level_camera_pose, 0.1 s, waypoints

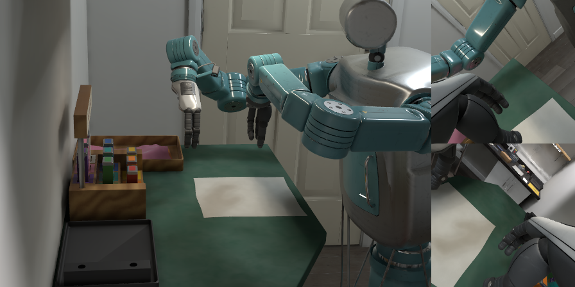R -43 493 1480, -1 100 0, 13 0 -99, 52, tips 15 14 124, 21 80 125, 4 81 125. L 123 494 1502, 0 100 0, 13 0 -99, 42, tips 15 -18 125, 21 -75 125, 4 -76 126. Base. Camera 1416, 1 32 95, 100 -4 0
R489623620499600500513500401052t500500500i500500500m500500500 L531623625500600500513500401042t500500500i500500500m500500500 B500500500

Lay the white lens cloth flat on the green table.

R489623620500600500512500401052t500501500 L531623626501600499513499401042t500501500 B489522497
